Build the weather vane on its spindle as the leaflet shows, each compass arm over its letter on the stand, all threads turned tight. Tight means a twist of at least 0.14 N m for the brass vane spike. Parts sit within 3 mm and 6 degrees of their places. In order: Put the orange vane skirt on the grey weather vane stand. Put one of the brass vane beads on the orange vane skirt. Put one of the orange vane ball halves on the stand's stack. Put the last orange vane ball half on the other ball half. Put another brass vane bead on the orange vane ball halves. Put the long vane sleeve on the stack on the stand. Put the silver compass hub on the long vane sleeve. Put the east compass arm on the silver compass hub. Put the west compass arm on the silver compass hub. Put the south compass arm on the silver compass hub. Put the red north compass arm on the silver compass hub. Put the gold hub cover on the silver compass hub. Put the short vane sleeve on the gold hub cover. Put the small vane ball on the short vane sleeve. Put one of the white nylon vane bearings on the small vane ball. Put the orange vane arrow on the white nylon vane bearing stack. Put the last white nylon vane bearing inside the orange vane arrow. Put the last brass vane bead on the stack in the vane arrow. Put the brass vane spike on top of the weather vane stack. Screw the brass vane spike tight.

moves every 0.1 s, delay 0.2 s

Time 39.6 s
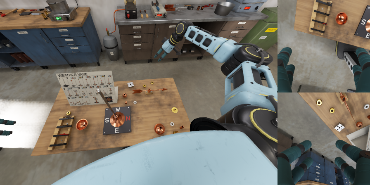C557 R540603392462590523446499416042t519470631i519529631m481529631r481471631e594552310 L372583257500600500594500534112t519566631i519434631m481434631r481566631e382551185

hold
hold
R501501499 L501501499
R501505500e499502501 L501504499e500504501
R501510499e499507501 L501509499e500509501
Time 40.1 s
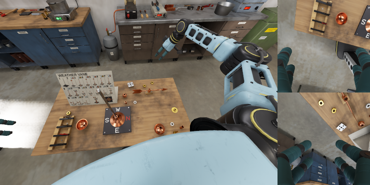C557 R541602393463590524445500417042t519470631i519529631m481529631r481471631e593552310 L372583257500600500594500534112t519566631i519434631m481434631r481566631e382551185

R500515499e499515501 L500515499e499516501
R500520499e499522501 L500521499e499521501
R500526499e499527501 L500527499e500526501
R500531499e499529501 L501531499e500528500
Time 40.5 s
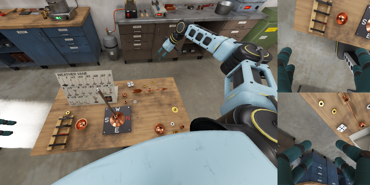C557 R541603393463590524445500417042t519470631i519529631m481529631r481471631e593551310 L372584257500600500594500534112t519566631i519434631m481434631r481566631e382551185

R500534499e499530501 L501533499e500528500
R501531499e499529501 L501530499e500528500
R501529499e499529501 L501529499e500527501
R501526499e499528500 L501527499e500527501
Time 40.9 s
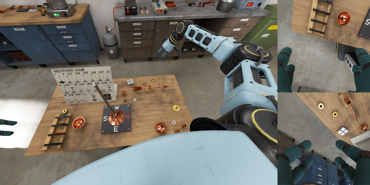C557 R541604393463590524445500417042t519470631i519529631m481529631r481471631e593551310 L372585257500600500594500534112t519566631i519434631m481434631r481566631e383551184

R501524499e499526501 L500525499e500524501
R500523499e499524501 L500522499e499523501
R500524499e499525501 L501524499e499524501
R500525499e499526501 L501525499e499526501
